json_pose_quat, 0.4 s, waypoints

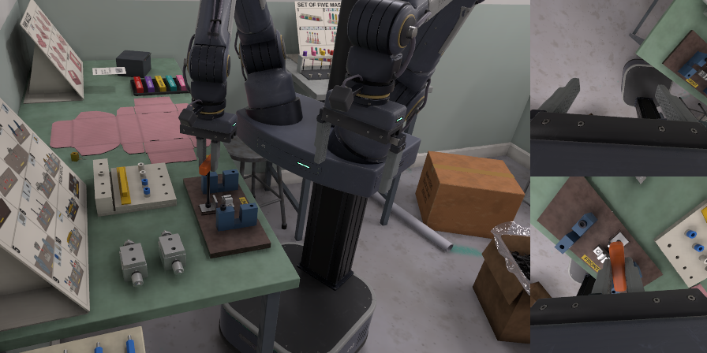R 422 -28 141, 0 0 -100, 42 -91 0, 17. L 433 318 287, 0 0 -100, 0 -100 0, 110. Base. Camera 995 594 633, -67 -53 -52, -66 75 7
{"right": {"position": [0.422, -0.028, 0.141], "rotation": [0.001, -0.976, -0.216, -0.002], "gripper": 0.017}, "left": {"position": [0.433, 0.318, 0.287], "rotation": [0.001, 1.000, 0.000, -0.001], "gripper": 0.110}, "base": [0.000, 0.000, 0.000]}

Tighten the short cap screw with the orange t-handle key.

{"right": {"position": [0.421, -0.027, 0.140], "rotation": [-0.001, -0.976, 0.217, 0.003], "gripper": 0.000}, "left": {"rotation": [0.000, 1.000, 0.000, 0.000]}}
